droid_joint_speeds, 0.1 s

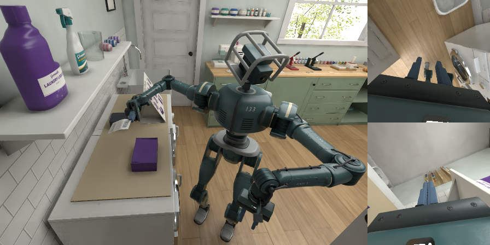R joints 94 110 -101 110 12 38 -8, 426 -423 1169, 80 59 8, 2 -17 99, 0. L joints 92 46 -92 98 87 -85 50, 504 209 995, 11 -1 -99, -5 -100 1, 36. Torso joints 422. Base. Camera 958 180 1671, -72 -42 -55, -52 85 4

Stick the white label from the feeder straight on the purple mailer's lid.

[0.03, -0.28, -0.08, -0.07, 0.10, -0.04, -0.10, 1.00, 0.01, -0.02, 0.00, 0.00, 0.00, -0.01, 0.02, 0.67, 0.000, 0.005, 0.009, -0.18]
